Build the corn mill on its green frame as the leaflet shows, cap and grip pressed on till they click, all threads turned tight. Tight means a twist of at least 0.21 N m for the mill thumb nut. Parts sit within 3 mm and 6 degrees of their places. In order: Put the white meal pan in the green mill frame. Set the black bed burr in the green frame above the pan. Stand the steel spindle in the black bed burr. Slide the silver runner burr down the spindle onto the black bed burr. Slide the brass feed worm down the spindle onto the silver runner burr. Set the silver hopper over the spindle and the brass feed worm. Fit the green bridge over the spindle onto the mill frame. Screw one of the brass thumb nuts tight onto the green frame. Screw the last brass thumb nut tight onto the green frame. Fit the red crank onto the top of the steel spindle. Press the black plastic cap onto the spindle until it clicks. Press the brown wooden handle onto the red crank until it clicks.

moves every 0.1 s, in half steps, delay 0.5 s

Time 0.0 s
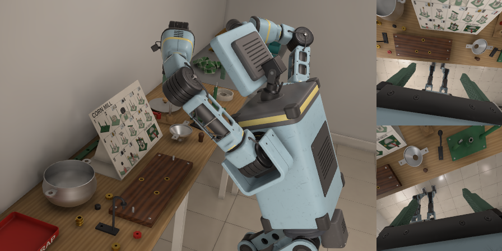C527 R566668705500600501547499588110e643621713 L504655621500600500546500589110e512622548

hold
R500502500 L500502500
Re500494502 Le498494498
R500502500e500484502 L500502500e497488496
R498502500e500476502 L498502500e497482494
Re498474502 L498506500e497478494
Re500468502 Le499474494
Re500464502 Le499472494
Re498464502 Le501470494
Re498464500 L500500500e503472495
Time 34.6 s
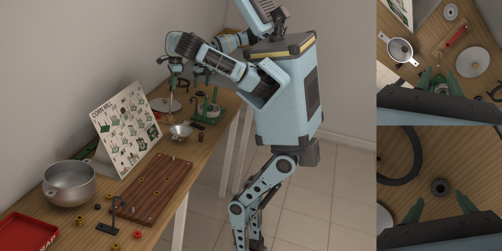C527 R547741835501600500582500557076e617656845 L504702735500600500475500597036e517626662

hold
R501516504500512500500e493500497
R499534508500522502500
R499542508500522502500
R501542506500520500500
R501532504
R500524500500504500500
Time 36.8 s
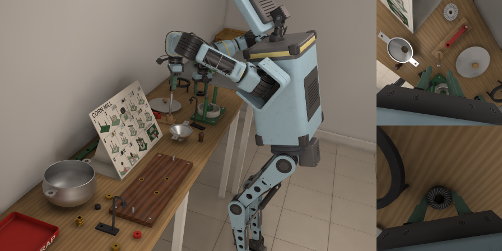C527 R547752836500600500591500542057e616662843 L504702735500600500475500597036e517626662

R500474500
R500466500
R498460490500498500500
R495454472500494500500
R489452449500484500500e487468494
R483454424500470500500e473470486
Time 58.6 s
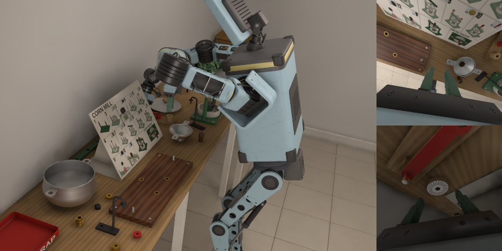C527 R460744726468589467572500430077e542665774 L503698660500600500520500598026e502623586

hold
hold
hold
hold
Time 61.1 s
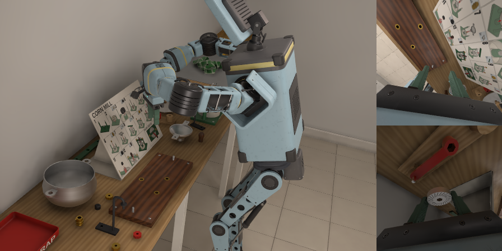C527 R469733730471589465577501436056e547657782 L486698628509599505449500586050e515637558

R583434535500458500500 L457498428508432499500
R585436536500458500500 L455498427508430501500
R590448539500456498500 L455500427508430501500
R594458541500456498500 L455500425508430501500
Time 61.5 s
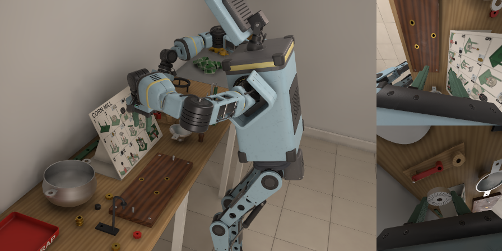C527 R484720737479589460589501454056e560650796 L478698612509599513416500555050e525645548

R597470544498458500500 L454498423509430503500
R601480546498458500500e572500530 L454498423509432505500
R601490546500460498500e571504526 L454498423507432505500
R601496546500462498500e575508524 L452498419507430505500
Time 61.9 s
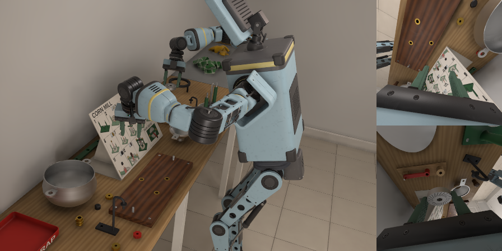C527 R504704745494589455599500487056e573645805 L468698594500597523400500498050e533651543

R597500546500466500500 L449498415505430507500
R593502545500470500500 L451500413504430510500
R584500540500474498500 L450498411504432510500
R571504533500480498500 L449500405504432510500
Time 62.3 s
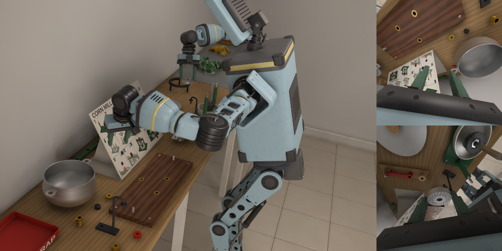C527 R525699754507589455598501518056e588645812 L458698577485595526415501448050e538655540

R553510525500486498500 L447510406501434508500
R540514520 L450524407499436508500
R524512512 L458550420499440508500
R509506505 L470576442499444508500
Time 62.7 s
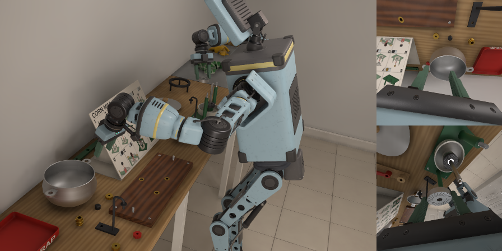C527 R546699764517589459592501540056e605648817 L447697559468593517453500412050e540657539

L482590465499458506500
L492592487499476504500
L497586496498490502500
L500574502
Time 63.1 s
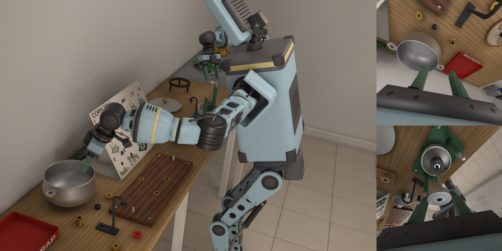C527 R556701769522589460588500547056e616651818 L437701539458591500500500400050e537655540

L500556502500500500500
L502544500
L500528502
hold
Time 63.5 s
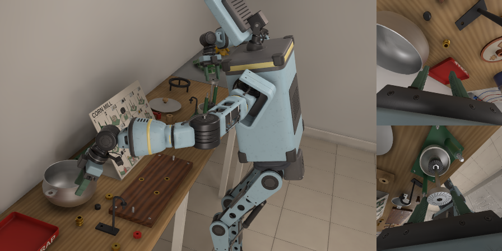C527 R557702769522589460588500547056e617651818 L433720532456589488526500404050e533656542

L500502500
hold
hold
hold
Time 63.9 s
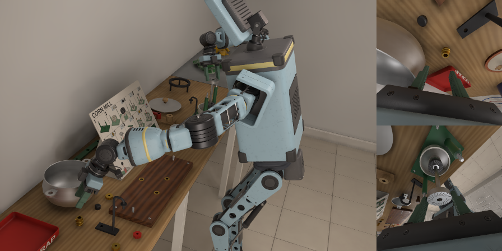C527 R557702769522589460588500547056e617651818 L433731532456589488527500404050e530657544

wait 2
R500500502498500500500
R501502504498502500500
R501504504
R500504502500502500500
R500504500
R500506500
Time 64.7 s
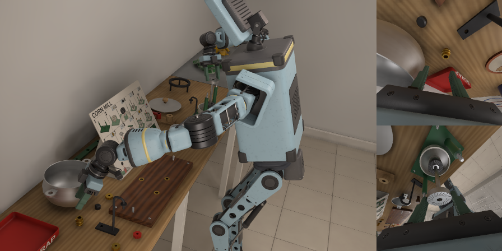C527 R557702769522589460588500548056e617651818 L433732532456589488527500404050e530657544

R500506500
R500506500
R500506500
R500506500
